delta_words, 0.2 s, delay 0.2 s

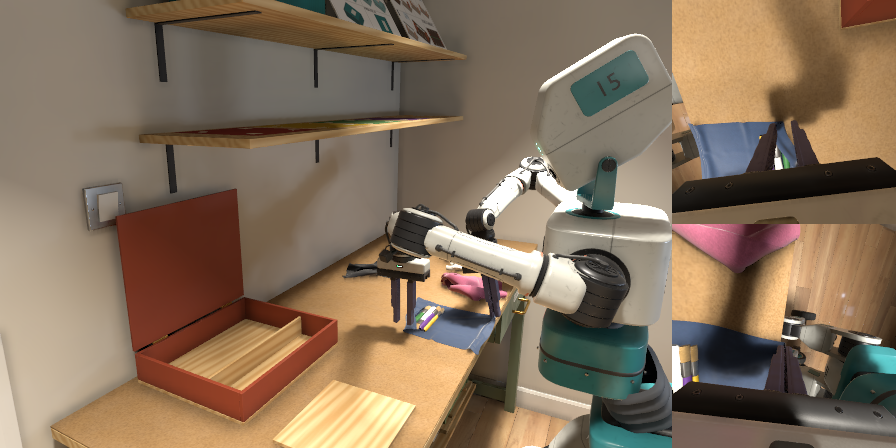R 434 566 1230, 18 97 -15, 84 -23 -48, 2. L 175 559 1178, 3 100 -2, -87 3 50, 27. Base. Camera 596, 0 25 97, 100 1 0

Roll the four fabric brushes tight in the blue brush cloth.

R tipaway 0 close 2 L left 2 down 13 tipleft 1 B500500500
